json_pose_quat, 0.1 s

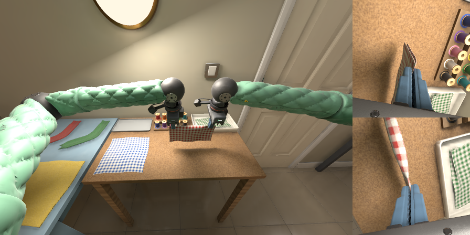R 592 -192 165, 24 0 -97, 97 -1 24, 2. L 594 -7 166, 23 -1 -97, 97 -1 23, 2. Base. Camera 150 -5 533, 81 -3 -58, -4 -100 0
{"right": {"position": [0.592, -0.192, 0.165], "rotation": [0.084, 0.707, 0.697, 0.084], "gripper": 0.002}, "left": {"position": [0.594, -0.007, 0.166], "rotation": [0.084, 0.707, 0.698, 0.080], "gripper": 0.002}, "base": [0.000, 0.000, 0.000]}

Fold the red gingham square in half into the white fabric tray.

{"right": {"position": [0.597, -0.226, 0.167], "rotation": [0.093, 0.704, 0.699, 0.092], "gripper": 0.006}, "left": {"position": [0.598, -0.042, 0.168], "rotation": [0.095, 0.705, 0.697, 0.093], "gripper": 0.005}, "base": [0.000, 0.000, 0.001]}
